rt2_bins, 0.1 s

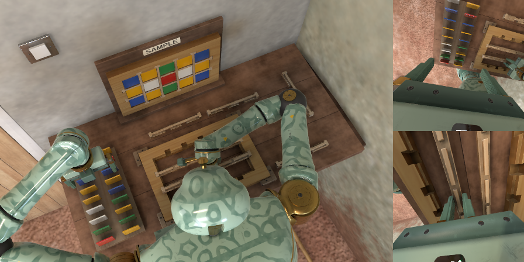R 350 -102 37, 0 0 -100, 100 0 0, 19. L 379 237 313, 0 0 -100, 0 -100 0, 110. Base. Camera -75 90 1384, 39 -15 -91, -39 -92 -2

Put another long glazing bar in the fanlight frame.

0 128 128 126 128 128 128 234 128 128 128 128 128 128 0 128 128 128
